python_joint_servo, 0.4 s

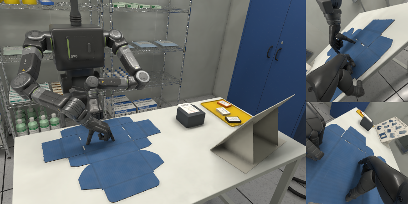R joints 62 18 -65 59 87 -63 -52, 553 -37 12, 1 0 -100, 17 99 0, 73, tips 15 -13 123, 15 106 123, 6 44 74, -10 40 66, -21 39 60. L joints 50 18 -85 113 11 -90 79, 379 -31 1, 7 -1 -100, -98 16 -7, 30, tips 16 -16 107, 16 -78 108, 6 -44 74, -10 -40 66, -21 -39 60. Torso joints 349. Base. Camera 1401 -261 658, -77 45 -45, 47 88 6
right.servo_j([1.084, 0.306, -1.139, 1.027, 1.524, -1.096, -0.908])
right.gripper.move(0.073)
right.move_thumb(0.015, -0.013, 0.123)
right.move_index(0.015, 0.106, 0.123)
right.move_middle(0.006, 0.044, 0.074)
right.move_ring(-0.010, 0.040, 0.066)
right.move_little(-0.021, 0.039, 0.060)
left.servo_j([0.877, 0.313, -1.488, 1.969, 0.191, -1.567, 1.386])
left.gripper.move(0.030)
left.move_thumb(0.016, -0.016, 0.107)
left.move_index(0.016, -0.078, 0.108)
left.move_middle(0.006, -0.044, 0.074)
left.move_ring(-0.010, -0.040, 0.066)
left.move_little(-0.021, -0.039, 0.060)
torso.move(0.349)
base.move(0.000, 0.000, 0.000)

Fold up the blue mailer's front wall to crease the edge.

right.servo_j([1.053, 0.319, -1.144, 1.055, 1.515, -1.077, -0.901])
right.gripper.move(0.059)
right.move_thumb(0.015, -0.002, 0.126)
right.move_index(0.015, 0.107, 0.123)
left.servo_j([0.879, 0.314, -1.481, 1.937, 0.196, -1.535, 1.374])
left.move_thumb(0.015, -0.016, 0.107)
left.move_index(0.015, -0.078, 0.108)
left.move_middle(0.006, -0.043, 0.075)
left.move_ring(-0.010, -0.040, 0.067)
left.move_little(-0.021, -0.039, 0.059)
